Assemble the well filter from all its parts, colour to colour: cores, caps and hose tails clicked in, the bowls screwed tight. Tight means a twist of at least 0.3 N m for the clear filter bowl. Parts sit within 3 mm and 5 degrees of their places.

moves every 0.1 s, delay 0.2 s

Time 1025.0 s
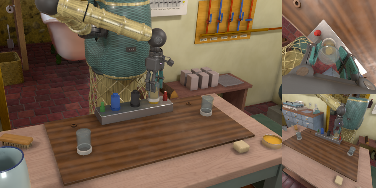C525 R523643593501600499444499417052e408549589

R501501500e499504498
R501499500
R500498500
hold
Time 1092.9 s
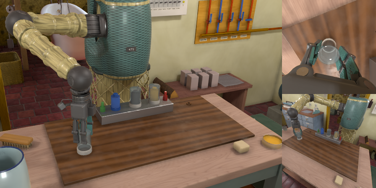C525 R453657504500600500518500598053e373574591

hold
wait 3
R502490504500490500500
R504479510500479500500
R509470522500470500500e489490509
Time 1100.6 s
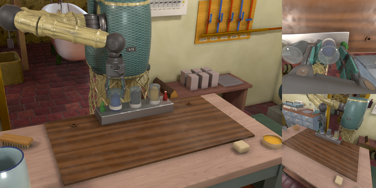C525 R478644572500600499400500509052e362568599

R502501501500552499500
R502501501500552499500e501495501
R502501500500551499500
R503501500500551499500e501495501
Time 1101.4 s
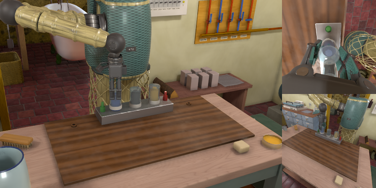C525 R478645573500600500518500598052e364562600

R503501499499551499500
R503501498499551499500e502493502
R502501498499547499500
R502501498499536499500e502495501
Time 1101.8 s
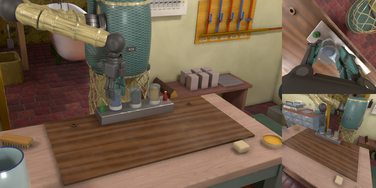C525 R478645573500600500576500565052e365559601

R502501498499523500511
R502501498499511500500
hold
hold
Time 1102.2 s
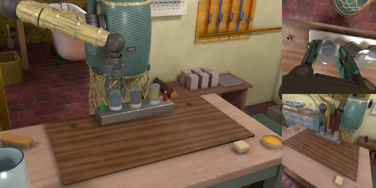C525 R478645573500600500597500524059e365557601

R500499501500496500500
R500499501500485500500e497505500
R500500500500473500500
R500501500500461500500e496507499
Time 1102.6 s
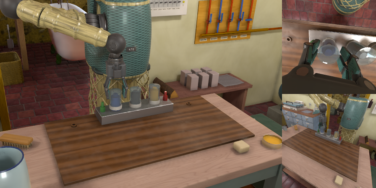C525 R479645573500600499595500533064e365558601

R501499500500452500500
R501500500500449500500e497509498
R501500501500450500500
R500500500499450500500e497509499
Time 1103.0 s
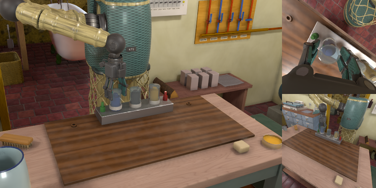C525 R479645572500600500553500585064e364561600

R500500500499449500500
R500500501500449501500e498508498
R501499500500449501500
R501500500500450500500e497508499
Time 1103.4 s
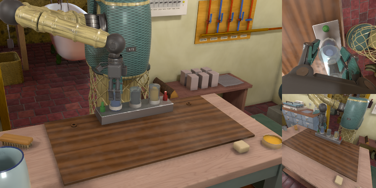C525 R479645573500600499478501597064e363564600

R500500501500450500500
R499500501500449500500e499507499
R500500500500449500500
R501500500500450500500e500508498
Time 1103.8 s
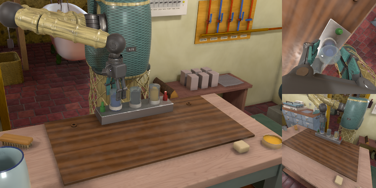C525 R478645573500600499416501554064e362567599

R501500500500450500500
R500500500500449500500e499507499
R501499501499449500500
R501500501500455500500e499506499
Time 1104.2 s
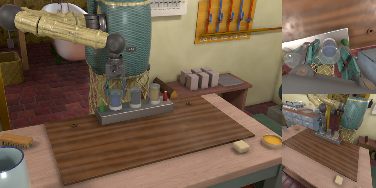C525 R478645572500600500401500489064e362570599

R500500500500468500500
R500500500500481500500
R501499500500492500500
R501499501500498500500
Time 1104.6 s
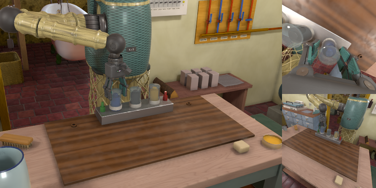C525 R478645572501600499425500433064e361572599

hold
R500500500500500500481
hold
hold
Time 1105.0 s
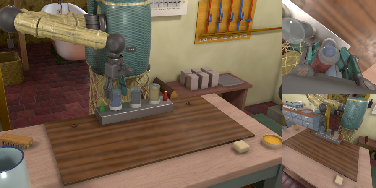C525 R479645573501600499427500432064e361571599

hold
hold
hold
R501500500500501500490
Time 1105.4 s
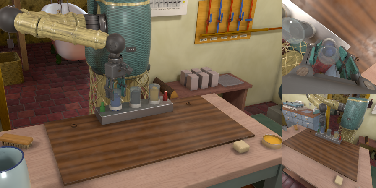C525 R479645572501600500427500432052e361571599

hold
hold
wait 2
R500500500500512500500
R500500500500526500500e500499500
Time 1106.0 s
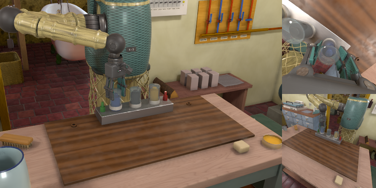C525 R479645572501600500426500432052e362571598

R500501501500538500500
R501501501500547500500e502496500
R501501501500550500500
R501501501500550500500e500496501
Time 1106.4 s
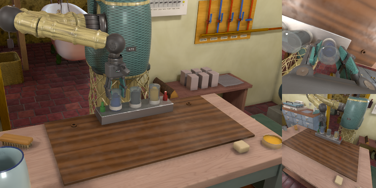C525 R478645572500600499402500481052e362570599

R501501501500550500500
R501501501500551500500e503495500
R502501501500551500500
R502501501500551500500e502496500
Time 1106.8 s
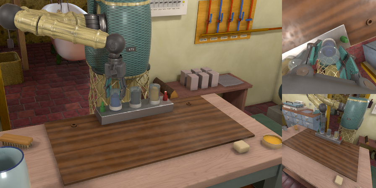C525 R478645572500600499417501555052e362567599

R502501500500550499500
R502501500500550499500e502494501
R502501500500551499500
R502501500500551499500e502494501
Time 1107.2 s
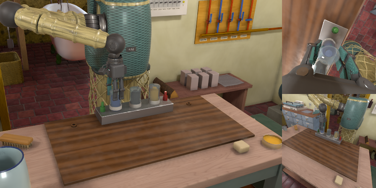C525 R478645573500600499470501595052e363564600

R502501500500551499500
R502501499500551499500e502495501
R502501499500551499500
R502501499500550499500e502494501
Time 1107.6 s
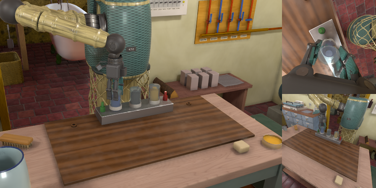C525 R478645573500600500546501589052e364561600

R502501499499547499500
R502501499499536499500e501496501
R502501498499522499511
R502501498499510499500
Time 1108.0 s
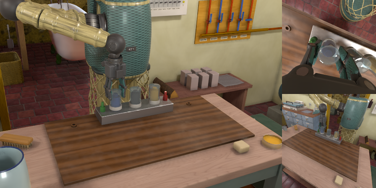C525 R478645573500600500595500531052e365558601

hold
hold
R500499501500496500500
R500499501500485500500
